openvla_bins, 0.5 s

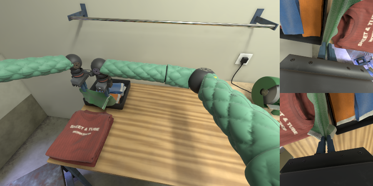R -206 7 814, 1 69 72, 24 -70 67, 7. L -363 -24 848, 0 69 72, -23 70 -67, 8. Base. Head 0 41. Camera 1532, 0 -75 -66

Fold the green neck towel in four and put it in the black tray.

129 151 155 124 116 117 15 128 157 157 125 117 117 12 128 128 128 128 128
